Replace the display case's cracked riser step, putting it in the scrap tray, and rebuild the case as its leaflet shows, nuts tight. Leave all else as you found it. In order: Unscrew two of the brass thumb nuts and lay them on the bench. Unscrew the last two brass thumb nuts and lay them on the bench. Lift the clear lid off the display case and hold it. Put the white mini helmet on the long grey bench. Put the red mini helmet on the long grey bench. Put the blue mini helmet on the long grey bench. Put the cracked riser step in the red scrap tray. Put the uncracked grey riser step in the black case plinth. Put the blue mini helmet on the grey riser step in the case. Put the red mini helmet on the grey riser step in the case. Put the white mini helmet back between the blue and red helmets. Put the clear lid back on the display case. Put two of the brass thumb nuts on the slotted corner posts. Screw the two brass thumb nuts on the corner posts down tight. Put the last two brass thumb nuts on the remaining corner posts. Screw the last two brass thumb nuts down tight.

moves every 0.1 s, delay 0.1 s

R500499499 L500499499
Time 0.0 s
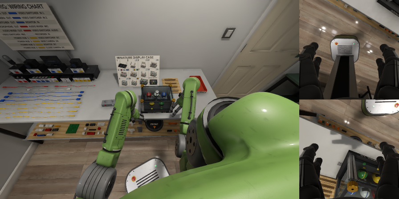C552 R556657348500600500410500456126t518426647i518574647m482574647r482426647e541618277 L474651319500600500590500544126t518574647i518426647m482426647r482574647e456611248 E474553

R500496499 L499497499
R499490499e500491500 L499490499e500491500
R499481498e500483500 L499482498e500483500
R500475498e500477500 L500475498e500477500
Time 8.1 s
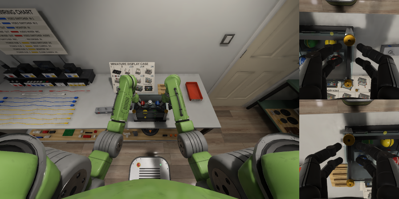C555 R531662348500600499400500500030t518477647i518523646m482523646r482477646e544616274 L471662348500600500400500500030t518523647i518477647m482477647r482523647e456619274 E500555

R500505498 L499505498
hold
R500500499 L500500499
hold
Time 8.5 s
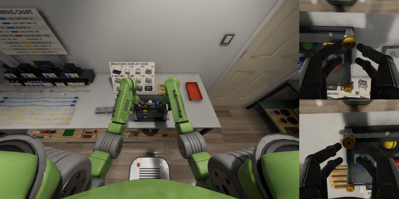C555 R531664348500600500400500500030t518477647i518523646m482523646r482477646e544616274 L471664348500600500400500500030t518523647i518477647m482477647r482523647e456620274 E500555

R501500500 L501499500
R507499504 L507499504
R513500504 L513500504
R512500488 L513500488
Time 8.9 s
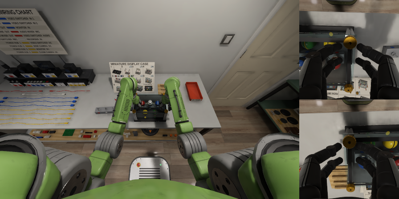C555 R533664349500600500400500500030t518477647i518523646m482523646r482477646e545616275 L473664349500600500400500500030t518523647i518477647m482477647r482523647e457620276 E500555

R507499468501500500500 L508499468
R504500453i500495500 L505499453t501495499
R501499451i500489499 L502498450t501490498
R487499468i500494499 L487499467
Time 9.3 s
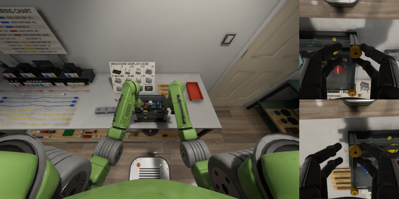C555 R535664336499600502400499501032t518477647i518525647m482530648r482477646e548618258 L475664337500600501400500500031t518524647i518477647m482477647r482530648e456622261 E500555

R476500489i500499500m500490499 L476500488t500499500r500490498
R477501517m500496500 L478500518t500501500r500496499
R487501538i500501500m500499500 L487502538498500500500
R495500547 L494501547
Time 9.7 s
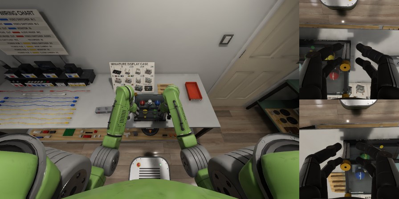C554 R527664338501600501400501500029t518477647i518522647m482522647r482470647e544617268 L467664338501600500400501500030t518523646i518477647m482471648r482523647e453621268 E500555

R499500546r500510499e494499540 L499501546m500509498e503495525
R512499529 L512499529m500504499
R524499508t499509498r500501500 L525499508i500509498m500501500
R523498480t500503499 L523498481
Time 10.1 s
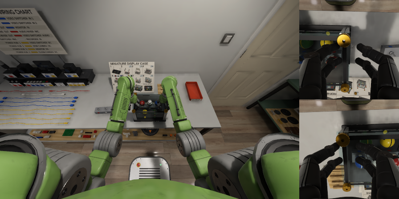C555 R530664350500600499400500500031t519476647i518523647m482523647r482478647e544616274 L471664350500600498400500500032t518523646i518475647m482477646r482523646e457617276 E500555

R513497461 L513498460i500501500
R505498452t500499500 L505498451
R501499453i500490498 L502499452t501491499
R487501470i500496499 L488500469r500497499
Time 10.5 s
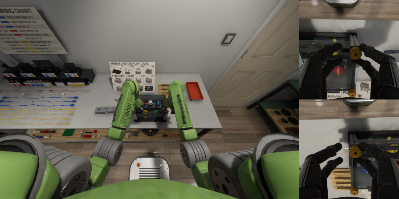C555 R535663337499600502400499501031t519477646i518525647m482531648r482477647e548617259 L475663337500600501400500500031t518524647i518477647m482477647r482531648e456620262 E500555

R475501491i500499500m500490498 L476500490t500499500r500490498
R477501517m500497499 L477501518r500497500
R488501536m500499500 L487502537
R495500546 L494500546
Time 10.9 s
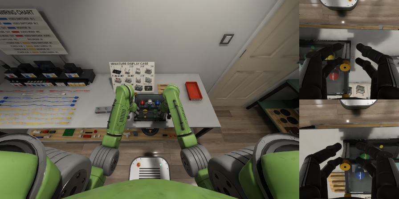C554 R527663337501600501400501500030t519477646i518523647m482522646r482470648e544616267 L467663337501600500400501500029t518523647i518477647m482470648r482523647e453620268 E500555

R499500546r500510498 L499501545m500509498
R513499529 L512499529
R524499509t499509499r500501500 L525499508i500509498m500501500
R522499481t500503500 L523499481i500503499
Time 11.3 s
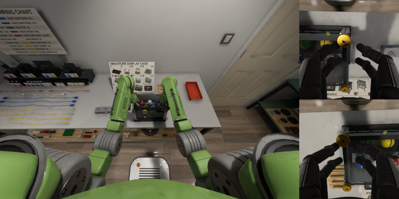C555 R531664350500600499400500500031t519476647i518523647m482523647r482478646e544615274 L471663350500600498400500500031t518523647i518476647m482477646r482523647e457618276 E500555

R512497461e507508466 L513497461
R505498451t500499500e505508460 L505498451
R501499453i500491498 L502499452t501491498
R488501470i500496499 L488500469
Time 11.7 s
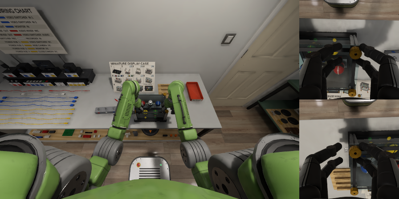C555 R535663336499600502400499500031t519477647i518525647m482531648r482477647e548618259 L475663337500600501400500500031t518524647i518477646m482477647r482531649e456621262 E500555

R476501491i500499500m500491498 L476500491t500499500r500490498
R477501518m500497499 L477501518r500497499
R487501538 L487501537t500501500
R495500546m500501500 L494501546
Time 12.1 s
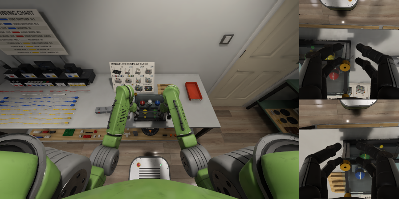C554 R527664338501600501400501500030t519477647i518523647m482522646r482470648e544617267 L467663337501600500400501500029t518522647i518477646m482471648r482522647e453621268 E500555

R499500545m500501500r500510498 L499501545m500509498r500501500
R513498529 L512499529
R524498509t499509498r500501500 L525499508i500509498m500501499
R523499481t500503499e506504495 L523499481i500503500e505501486
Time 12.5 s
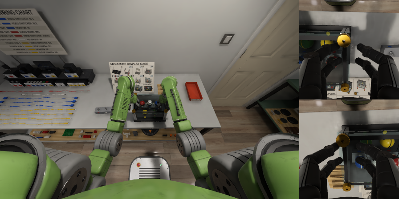C555 R531664350500600499400500500031t519476647i518523647m482523646r482477646e544615274 L470664350500600498400500500032t518523646i518476647m482477646r482523647e457619276 E500555

R513498461t500501500 L513497461m500499500
R505498451 L505498451
R501499452i500490498 L502499452t501491499
R487500470i500496499 L488500469
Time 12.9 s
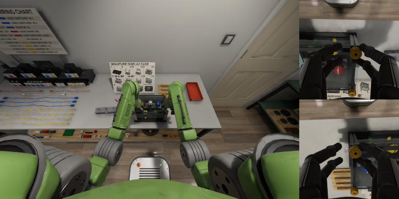C555 R535664336499600502400499500031t519477647i518525647m482531648r482477647e548618259 L475664336500600501400500500031t518525647i518477647m482477646r482531648e455621262 E500555

R475501491m500490499 L476500491t500499500r500490498
R477502518m500497500 L477501518r500496499
R489502537 L488501537r500499500
R503500542 L503501543m500502500
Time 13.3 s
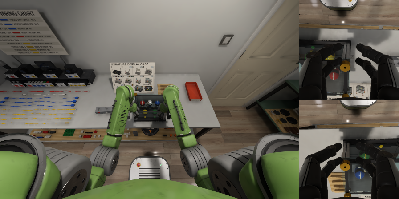C554 R527664337501600500400501500029t519477647i518522647m482523647r482470648e544617267 L467664337501600500400501500029t518523647i518477647m482471647r482522646e453621268 E500555

R511500538r500510498 L512501538m500509499
R511499521r500504499 L511499521m500504500
R505498507r500501500 L505498506i500502499m500501500
hold
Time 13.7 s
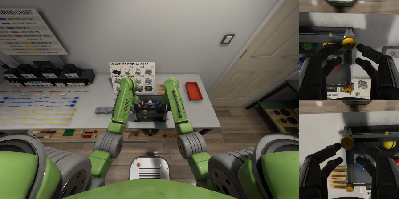C555 R531665348500600499400500500029t519477647i518522647m482523647r482477646e544616272 L471665348500600498400500500030t518523647i518477647m482477647r482523647e456619274 E500555

hold
hold
hold
L500501502
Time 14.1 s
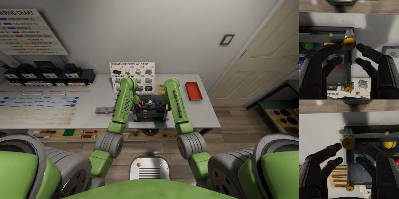C555 R531664349500600501400500500029t519477647i518522647m482523647r482477647e544616274 L471664348500600500400500500029t518523647i518477646m482477647r482523647e456620276 E500555

R500501501 L500501502
hold
hold
hold
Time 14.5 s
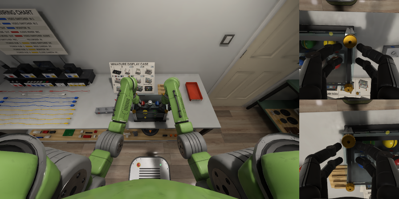C555 R531665348500600500400500500029t519477647i518522647m482523647r482477647e544616273 L471665348500600499400500500029t518523647i518477646m482477647r482523647e456620275 E500555

R507498501 L507499500501500500500
R514498502 L512499500
R513499487 L511499486
R508500467i500499500 L507499467
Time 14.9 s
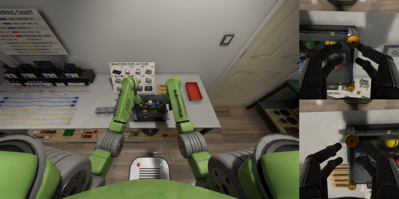C555 R534664349500600501400500500032t519477647i518526647m482523647r482477647e546616272 L474664349500600500400500500032t518526647i518477646m482477647r482523647e457620274 E500555

R505500453 L505499452t501495499
R501499451i500489498 L502498451t501491498
R487499467i500495499 L489499467
R476500489i500499500m500490498e496502501 L476499489t500499500r500491498e493496489
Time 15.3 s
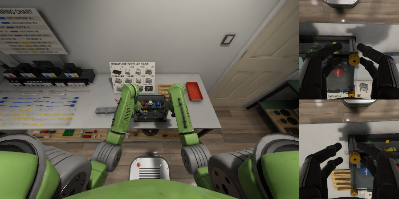C555 R535664332500600501400500500029t519477647i518523647m482528648r482477647e548617256 L474664332500600501400500500029t518522646i518477646m482477647r482528648e454622259 E500555

R477501518m500497499 L477501518t500501500r500497499e498494514
R487501538i500501500 L487502538r500499500e503493531
R495500546 L495501547t500501500
R499500545499499501500r500510498 L499500546m500510498
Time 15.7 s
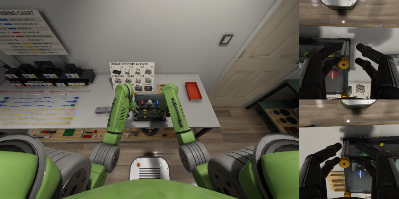C554 R527663342500600500400500500029t519477647i518523647m482522646r482470648e543617271 L467663341500600500400500500029t519523646i518477646m482470648r482523647e453619271 E500555

R513499528 L512499529m500505499
R524499509t498508498r500501499 L524500508i500509499m500501500
R523499481 L523499481
R513497461r500499500 L513497461i500501500
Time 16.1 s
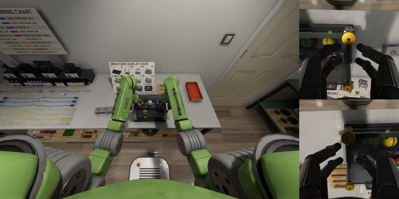C555 R534664348500600499400500500030t518477646i518523647m482523646r482478646e546616271 L474664348500600499400500500030t519523646i518477647m482477647r482523647e457619272 E500555

R505498451 L505498451
R501499453t501499500i500490498 L502498452t501491499
R488501469i500496499 L488500469t500497500
R475501491i500499500m500491498 L475501491r500491498
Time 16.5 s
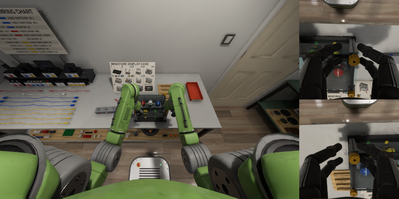C555 R535663333500600501400500500030t518477646i518523646m482527647r482477646e548617258 L475663333500600501400500500029t519523647i518477647m482477647r482527648e454621260 E500555

R477502518m500497499 L477501518t500501500r500498499
R487501537m500499500 L488502537
R495500546 L495501546
R499500545r500510498 L498501543m500509498
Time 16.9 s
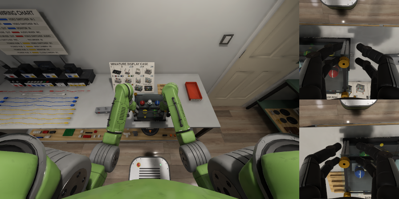C554 R526663341500600499400500500030t519477646i518523646m482522646r482470647e543615271 L467663341500600500400500500030t518523647i518477647m482471648r482523646e454620271 E500555

R513499528t499502500r500505499 L505499520
R524499508t499509499r500501500 L511500495i500509498m500501500
R523498480t499503500 L511499485i500506499
R513497461 Li500504499
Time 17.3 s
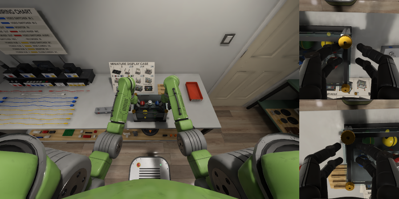C555 R534664348500600499400500500029t519478647i518523647m482523646r482477646e546615271 L470664345500600500400500500031t519523647i518476647m482477647r482523646e456619270 E500555

R506499453t500499500 Li500501500
R500500457i500491498e504505463
R487503472i500497499e501503478 Li500499500
R474502493i500499500m500491498e496500499
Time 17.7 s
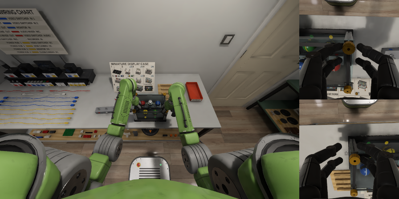C555 R534663333500600501400500500030t518477647i518523646m482527647r482477646e547617258 L471663346500600500400500500029t519523647i518478646m482477647r482523646e456620273 E500555

R477501517m500497500e492497521
R487500533m500499500e491497535
R494498543m500501500 Le500496499
R498499540r500510499
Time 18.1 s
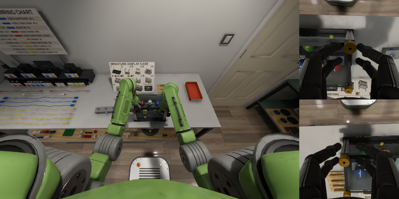C555 R526663341500600499400500500030t518477647i518523647m482522646r482471647e543615270 L471663346500600500400500500030t519523647i518477646m482477647r482523646e455619272 E500555

R507497519 L499499499
R512500496t499510498r500501500
R511499488t500507498
Rt500504499
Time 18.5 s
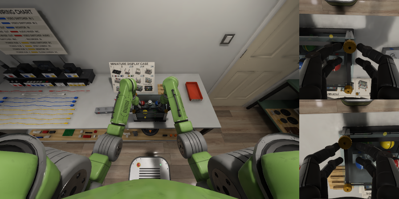C555 R530663346500600499400500500030t518477646i518523647m482523646r482478647e545615271 L471663345500600500400500500030t519523647i518477646m482477647r482523646e456619271 E500555

Rt500500501
Rt500499501
hold
Rt500503500i500497500m500498500r500503500 Lt500497500i500502500m500503500r500498500
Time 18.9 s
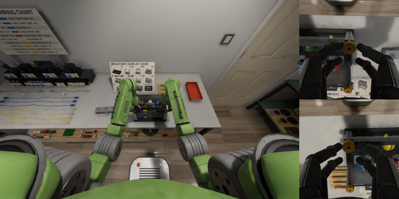C555 R531663346500600500400500500029t518478647i518523647m482523646r482477647e544615272 L471663346500600500400500500030t519523647i518477646m482477647r482523646e456619272 E500555

R500500498t500506500i500495500m500492500r500505500 L500499500t500495500i500508500m500505500r500492500
R501500498i500495500m500490500r500505500 Lt500495500i500509500m500506500r500490500
R501500498501500500500t500500499i500499500m500496500r500505500 Lt500495500i500501500m500506500r500496500
R500500499m500496500r500505500 Lt500500499i500499500m500506500r500496501
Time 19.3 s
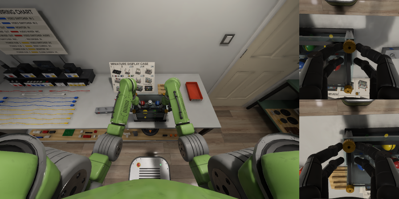C555 R531663346500600500400500500024t518481647i518521647m482516646r482482647e545615271 L471663346500600500400500500023t519520647i518481647m482482647r482516646e456619272 E500555

Rt500505499i500495499m500497499r500503499 Lt500495498i500508497m500505498r500496498
Rt500512497i500486495m500488495r500511495 Lt500490496i500518494m500512495r500487495
Rt500517494i500478491m500481491r500518491 Lt500484494i500525490m500518491r500481491
R500499499t500518492i500475489m500482491r500518491 Lt500483493i500525489m500517492r500483492
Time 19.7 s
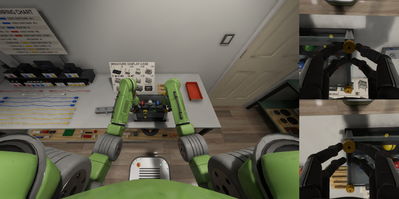C555 R531663346500600500400500500021t518482647i518520647m482508644r482490644e545615271 L471663346500600500400500500021t519519647i518482647m482492644r482507643e456619272 E500555

R500497499t500518493r500512495 L500497499t500482493i500525489
R500495499m500489495 L500495499
R499491499t500517493 L500492499
R499487499 L500490499
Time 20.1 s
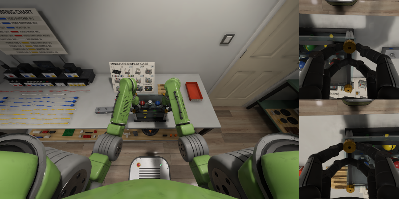C555 R531663345500600500400500500020t518483647i518519647m482505642r482494643e545615270 L471662346500600500400500500020t519519646i518482646m482494643r482505643e456618272 E500555

R500485499 L500488498
R500490498 L500490498
R500495498 L500494499
hold
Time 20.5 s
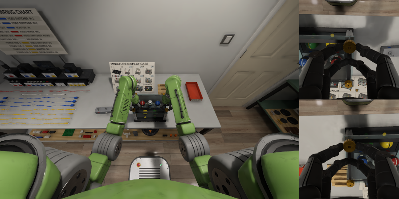C555 R531658346500600501400500500020t518483647i518519646m482505642r482494643e545613271 L471658346500600500400500500020t519519646i518482646m482494643r482505643e456616273 E500555

R500499500
hold
hold
hold
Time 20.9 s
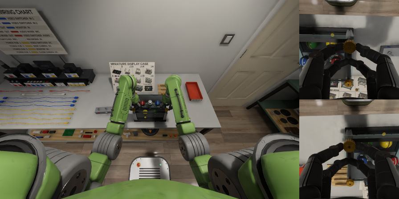C555 R531658346500600500400500500020t518483647i518519646m482505642r482494643e544612271 L471658346500600500400500500020t519519646i518482646m482494643r482505643e456616273 E500555

R500499497 L499498497
R500499497 L499498497
R500499497
R500499498
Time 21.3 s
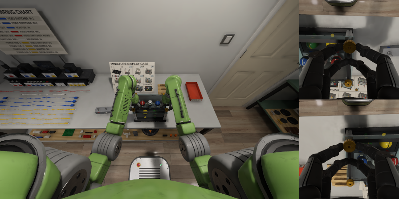C555 R531658345500600500400500500020t518483647i518519646m482505642r482494643e545612271 L471658345500600500400500500020t519519646i518482646m482494643r482505643e456616272 E500555

hold
hold
R506494499 L495494499
R513491499 L487491498
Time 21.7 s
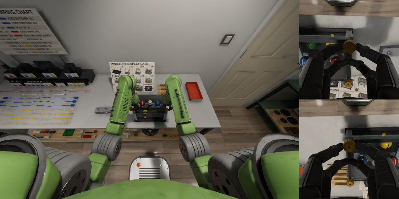C555 R532657345500600500400500500020t518483647i518519646m482505642r482494643e545612271 L470657345500600500400500500020t519519646i518482646m482494643r482505643e456615272 E500555

R525493500 L475493498
R535500500 L464501499
R543513500499500499500 L457514499
R545528500 L456527499499500501500
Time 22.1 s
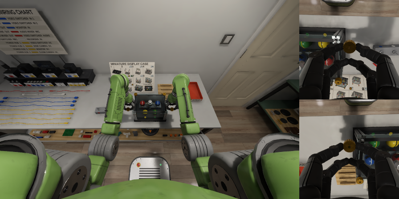C555 R545658346500600500400500500020t518483647i518519646m482505642r482494643e548613271 L457658346501600500400501500020t519519646i518482646m482494643r482505643e452615271 E500555

R538543501 L463542499
R527553500 L474553500
R515556500 L486557499
R506554499e501527496 L495554499e499514497
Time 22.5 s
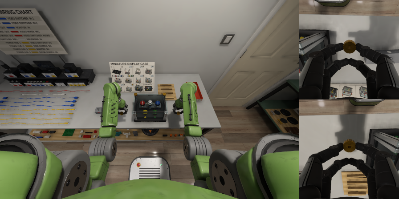C555 R557678346500600498400500500020t518483647i518519646m482505642r482494643e551623270 L445678345500600499400500500020t519519646i518482646m482494643r482505643e449625270 E500555

R501549498 L499549498
R499542498 L501542498
R499532499 L501532499
R499525499 L501525499
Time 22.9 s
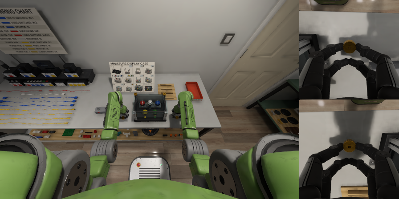C555 R558695346500600499400500500020t518483647i518519646m482505642r482494643e551629270 L445695345500600499400500500020t519519646i518482646m482494643r482505643e449628269 E500555

R499517500 L500516500
R500510499 L500510499
R500504499 L500504499
R500501499501501500500
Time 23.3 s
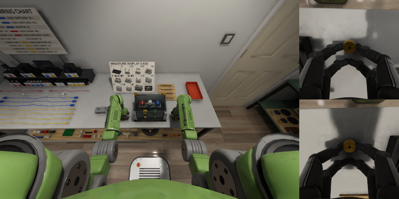C555 R558700346500600499400500500020t518483647i518519646m482505642r482494643e551631270 L445701345500600499400500500020t519519646i518482646m482494643r482505643e449630269 E500555

L501499499501500500500
hold
hold
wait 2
L500499500
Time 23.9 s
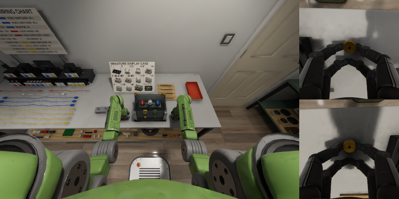C555 R558700346500600500400500500020t518483647i518519646m482505642r482494643e551631270 L445701346500600500400500500020t519519646i518482646m482494643r482505643e449630269 E500555

hold
hold
hold
R500499499
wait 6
Rm500490495r500510495 Lm500511494r500489494
Rt500512495i500482493m500493496r500507496 Lt500487495i500518493m500507496r500493496
R500500499t500504499i500495499m500499499r500501499 Lt500496499i500505499m500501499r500499499
R500501499500499500500t500499500i500501500m500502500r500498500 Lt500501500i500499500m500498500r500502500
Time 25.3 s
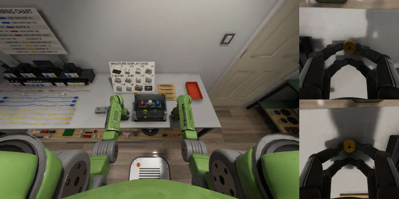C555 R558700346500600500400500500021t518483647i518519646m482505642r482493643e551631269 L445701346500600500400500500021t519519647i518482647m482494643r482505643e449630269 E500555

R500501499500500500500t500499500i500501500m500503500r500497500 Lt500501500i500499500m500497500r500503500
Rt500498500i500501500m500503500r500497500 Lt500502499i500499499m500497500r500503500
Rt500498499i500502499m500503500r500497500 Lt500502499i500498499m500497500r500503500
R500498499t500495500i500505500m500509502r500492502 L500498499t500504500i500496500m500492502r500508502
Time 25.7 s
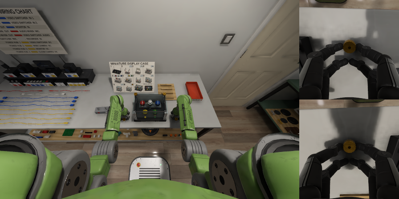C555 R558701346500600500400500500025t518480647i518522647m482508642r482490643e551631269 L445701346500600500400500500026t519521646i518480647m482490643r482508643e449630269 E500555

R500492499t500497500m500511503r500490503 L500493499i500497500m500490502r500512502
R500483499i500502500m500511503r500490503 L500484499t500501500m500490503r500511503
R499467499i500499500m500508502r500493502 L500467500t500499500m500493502r500508502
R498451502i500497500 L501451502
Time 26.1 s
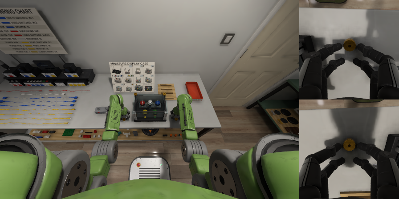C555 R558696346500600500400500500032t518477647i518525647m482519645r482480646e551629269 L445696345500600500400500500031t519524646i518477647m482480645r482520645e449628268 E500555

R494438508m500502501 L505438508r500502501
R489433517 L511433517
R481433530 L519432531
R474439543 L527439543
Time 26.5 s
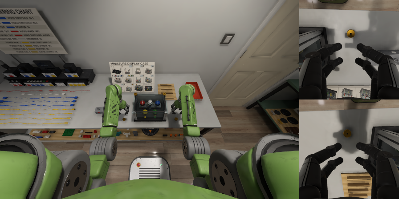C555 R554671351501600501400501500030t518477647i518523647m482523647r482478646e550618277 L448671351499600501400499500031t519523646i518477647m482478646r482523646e450618277 E500555

R467452553 L533453553
R464469557 L535469557
R464484555 L534484555
R468494548 L531494549
